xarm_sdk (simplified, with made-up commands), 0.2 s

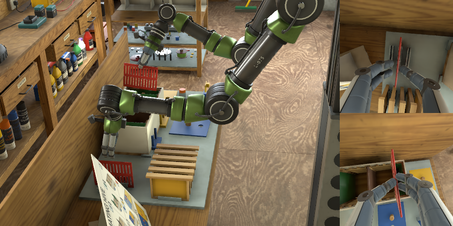R 648 -277 276, 47 -15 -87, -7 -99 13, 0, tips 0 -8 145, 12 7 146, -12 8 146. L 660 198 161, 16 11 -98, 1 -99 -11, 13, tips 0 16 145, 12 -14 146, -12 -14 146. Base. Camera 196 1521 1089, 16 -85 -49, -99 -16 -4
right.set_servo_cartesian([647.8, -277.4, 275.5, 171.7, -28.7, -0.3])
right.set_gripper_position(0)
right.move_thumb(0.0, -7.7, 144.5)
right.move_index(11.5, 7.1, 146.3)
right.move_middle(-11.5, 8.0, 146.0)
left.set_servo_cartesian([660.2, 197.8, 161.2, -173.6, -9.0, -0.7])
left.set_gripper_position(88)
left.move_thumb(0.0, 15.8, 145.1)
left.move_index(11.5, -14.3, 146.3)
left.move_middle(-11.5, -14.3, 146.3)
base.move(0.0, 0.0, 0.0)

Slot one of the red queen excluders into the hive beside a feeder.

right.set_servo_cartesian([646.9, -277.0, 260.7, 171.5, -28.8, -0.3])
right.move_thumb(0.0, 5.0, 138.6)
right.move_index(11.5, -3.9, 141.3)
right.move_middle(-11.5, -1.4, 141.8)
left.set_servo_cartesian([660.7, 198.4, 132.3, -173.7, -9.1, -0.6])
left.set_gripper_position(86)
left.move_thumb(0.0, 15.9, 145.1)
left.move_index(11.5, -14.9, 146.4)
left.move_middle(-11.5, -14.4, 146.2)
base.move(0.0, 0.1, 0.0)
